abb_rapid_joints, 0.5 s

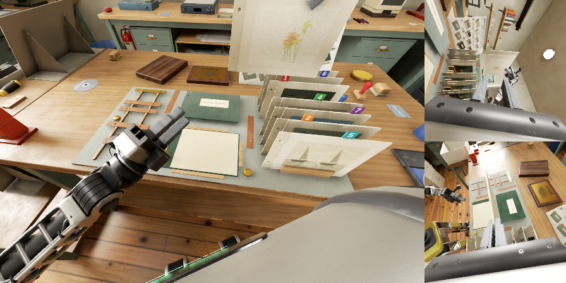R joints 79 74 -34 89 -61 100 -33, 419 -351 373, 32 63 -71, 88 -47 -2, 3. L joints 20 37 -53 128 26 0 -84, 361 -44 207, 41 -87 26, -22 18 96, 30. Torso joints 429. Base. Head -20 52. Camera 110 -26 435, 58 -21 -79, -34 -94 0
T_ROB_R: MoveAbsJ [78.6,73.7,-34.4,89.3,-61.1,100.2,-32.6], vmax, fine, tool0;
T_ROB_R: g_MoveTo 3.3;
T_ROB_L: MoveAbsJ [19.5,36.7,-53.1,127.7,25.6,-0.2,-83.9], vmax, fine, tool0;
T_ROB_L: g_MoveTo 29.9;
Set_torso [428.8];
Set_base [0.0,0.0,0.0];
Set_head [-20.0,51.9];

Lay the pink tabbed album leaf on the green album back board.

T_ROB_R: MoveAbsJ [76.5,68.5,-37.2,84.6,-55.6,100.5,-21.3], vmax, fine, tool0;
T_ROB_R: g_MoveTo 0.0;
